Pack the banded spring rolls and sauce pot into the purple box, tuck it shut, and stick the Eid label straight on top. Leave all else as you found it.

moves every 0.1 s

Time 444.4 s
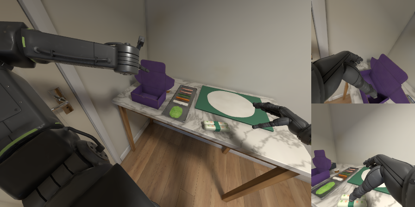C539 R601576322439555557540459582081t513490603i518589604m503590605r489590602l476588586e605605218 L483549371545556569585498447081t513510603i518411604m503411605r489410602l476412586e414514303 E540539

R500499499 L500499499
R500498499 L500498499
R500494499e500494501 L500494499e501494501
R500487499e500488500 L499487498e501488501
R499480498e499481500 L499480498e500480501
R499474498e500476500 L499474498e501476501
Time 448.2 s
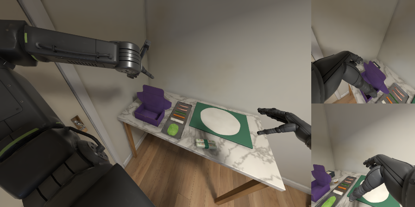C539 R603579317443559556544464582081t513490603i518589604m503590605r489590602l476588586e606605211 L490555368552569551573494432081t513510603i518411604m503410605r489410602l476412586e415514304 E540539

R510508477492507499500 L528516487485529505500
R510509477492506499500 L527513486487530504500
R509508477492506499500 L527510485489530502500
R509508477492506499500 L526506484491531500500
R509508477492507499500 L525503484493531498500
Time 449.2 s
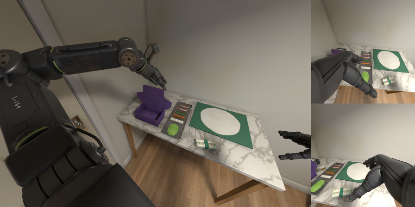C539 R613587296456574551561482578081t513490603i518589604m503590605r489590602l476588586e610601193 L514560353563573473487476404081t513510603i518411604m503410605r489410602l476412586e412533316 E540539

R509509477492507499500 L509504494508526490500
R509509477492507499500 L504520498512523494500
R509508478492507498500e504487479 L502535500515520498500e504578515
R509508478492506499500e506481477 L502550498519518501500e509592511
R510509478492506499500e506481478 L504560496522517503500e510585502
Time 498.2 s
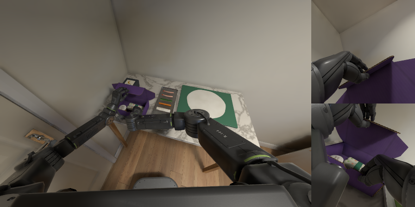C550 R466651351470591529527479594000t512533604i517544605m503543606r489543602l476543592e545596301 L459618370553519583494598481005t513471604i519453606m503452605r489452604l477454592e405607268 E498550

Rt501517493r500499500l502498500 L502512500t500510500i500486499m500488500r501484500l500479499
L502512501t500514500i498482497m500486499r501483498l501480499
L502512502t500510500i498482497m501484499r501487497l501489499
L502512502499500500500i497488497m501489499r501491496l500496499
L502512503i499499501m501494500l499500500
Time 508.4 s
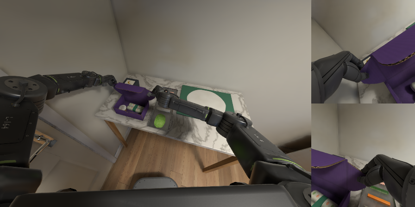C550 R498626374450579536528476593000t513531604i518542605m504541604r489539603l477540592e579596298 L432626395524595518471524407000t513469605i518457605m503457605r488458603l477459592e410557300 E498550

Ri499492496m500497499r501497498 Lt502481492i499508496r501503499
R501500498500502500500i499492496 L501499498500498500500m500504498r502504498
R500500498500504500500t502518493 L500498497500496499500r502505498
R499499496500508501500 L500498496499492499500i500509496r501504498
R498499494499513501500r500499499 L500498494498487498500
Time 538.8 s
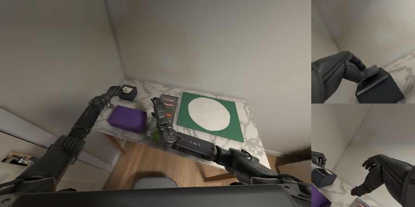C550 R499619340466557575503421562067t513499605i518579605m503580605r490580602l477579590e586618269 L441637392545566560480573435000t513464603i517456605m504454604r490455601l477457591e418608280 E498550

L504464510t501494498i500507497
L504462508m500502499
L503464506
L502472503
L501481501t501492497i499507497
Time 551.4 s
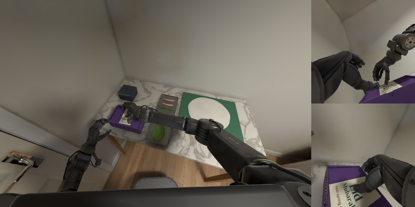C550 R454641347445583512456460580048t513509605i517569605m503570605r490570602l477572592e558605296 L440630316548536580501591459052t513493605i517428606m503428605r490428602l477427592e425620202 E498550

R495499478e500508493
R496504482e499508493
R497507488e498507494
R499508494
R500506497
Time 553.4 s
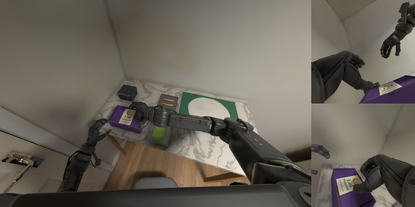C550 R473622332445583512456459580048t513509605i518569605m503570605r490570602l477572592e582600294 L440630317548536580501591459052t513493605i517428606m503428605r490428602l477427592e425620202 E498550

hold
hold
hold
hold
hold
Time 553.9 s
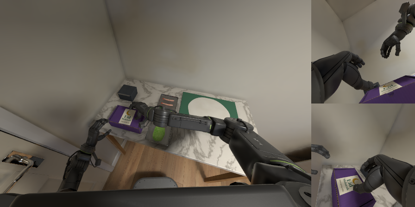C550 R473622332445583512456460580048t513509605i518569605m503570605r490570602l477572592e582600294 L440630317548536580501591459052t513493605i517428606m503428605r490428602l477427592e425620202 E498550

done
